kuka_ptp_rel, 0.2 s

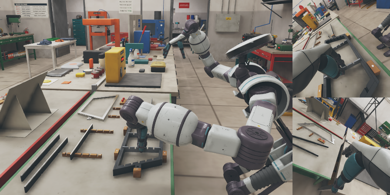R joints 106 70 -18 115 -98 112 -147, 582 -445 1196, 0 0 -100, 100 0 0, 119, tips 21 -14 152, 30 130 154, 6 130 155. L joints 111 76 -66 93 119 -86 -64, 661 467 918, -3 2 -100, -13 99 3, 0, tips 22 -47 153, 34 -66 155, 10 -68 154. Torso joints 287. Base. Camera 468 1476 1489, 16 -94 -31, -99 -17 0

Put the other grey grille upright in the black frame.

R: PTP_REL {A1 -0.07, A2 0.04, A3 0.02, A4 0.02, A5 0.01, A6 -0.05, A7 0.00}
L: PTP_REL {A1 0.10, A2 0.10, A3 -0.75, A4 0.06, A5 0.06, A6 0.55, A7 -0.34}
